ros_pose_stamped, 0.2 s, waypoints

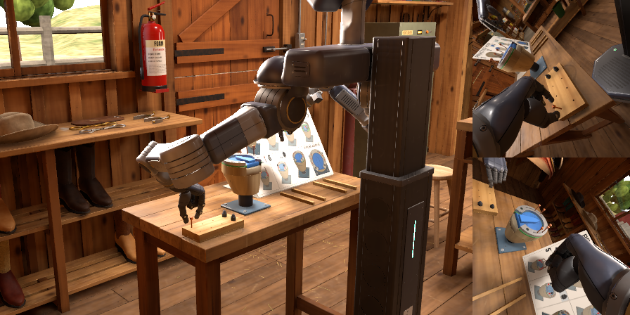R 405 -164 1013, 14 0 -99, 71 70 10, 0, tips 21 44 80, 18 48 125, 7 44 74, -10 40 66, -22 39 60. L 363 270 856, 14 -7 -99, 2 100 -7, 11, tips 15 -28 125, 15 -66 126, 7 -43 74, -10 -40 66, -22 -39 60. Base. Camera -748 1137 1394, 71 -66 -25, -69 -73 -1
right_pose: {position: {x: 0.4046, y: -0.1637, z: 1.0125}, orientation: {x: 0.389, y: 0.919, z: 0.025, w: 0.064}}
right_gripper: {position: 0.0000}
right_thumb: {thumb_x: 0.0212, thumb_y: 0.0443, thumb_z: 0.0802}
right_index: {index_x: 0.0176, index_y: 0.0483, index_z: 0.1247}
right_middle: {middle_x: 0.0066, middle_y: 0.0440, middle_z: 0.0740}
right_ring: {ring_x: -0.0103, ring_y: 0.0400, ring_z: 0.0664}
right_little: {little_x: -0.0224, little_y: 0.0388, little_z: 0.0595}
left_pose: {position: {x: 0.3628, y: 0.2702, z: 0.8561}, orientation: {x: 0.008, y: 0.997, z: -0.034, w: 0.070}}
left_gripper: {position: 0.0112}
left_thumb: {thumb_x: 0.0151, thumb_y: -0.0281, thumb_z: 0.1247}
left_index: {index_x: 0.0150, index_y: -0.0656, index_z: 0.1256}
left_middle: {middle_x: 0.0066, middle_y: -0.0431, middle_z: 0.0736}
left_ring: {ring_x: -0.0100, ring_y: -0.0402, ring_z: 0.0660}
left_little: {little_x: -0.0216, little_y: -0.0391, little_z: 0.0595}
base: {forward: 0.0000, left: 0.0000, turn_left: 0.000}

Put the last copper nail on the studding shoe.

right_pose: {position: {x: 0.4047, y: -0.1636, z: 1.0125}, orientation: {x: 0.389, y: 0.919, z: 0.026, w: 0.064}}
right_thumb: {thumb_x: 0.0211, thumb_y: 0.0442, thumb_z: 0.0802}
right_index: {index_x: 0.0176, index_y: 0.0481, index_z: 0.1250}
right_middle: {middle_x: 0.0066, middle_y: 0.0440, middle_z: 0.0739}
right_ring: {ring_x: -0.0104, ring_y: 0.0400, ring_z: 0.0663}
right_little: {little_x: -0.0222, little_y: 0.0388, little_z: 0.0593}
left_pose: {position: {x: 0.3630, y: 0.2702, z: 0.8561}, orientation: {x: 0.008, y: 0.997, z: -0.034, w: 0.070}}
left_gripper: {position: 0.0060}
left_thumb: {thumb_x: 0.0151, thumb_y: -0.0341, thumb_z: 0.1247}
left_index: {index_x: 0.0160, index_y: -0.0596, index_z: 0.1256}
left_middle: {middle_x: 0.0065, middle_y: -0.0433, middle_z: 0.0733}
left_ring: {ring_x: -0.0101, ring_y: -0.0402, ring_z: 0.0661}
left_little: {little_x: -0.0213, little_y: -0.0391, little_z: 0.0596}
base: {forward: -0.0002, left: 0.0000, turn_left: 0.000}
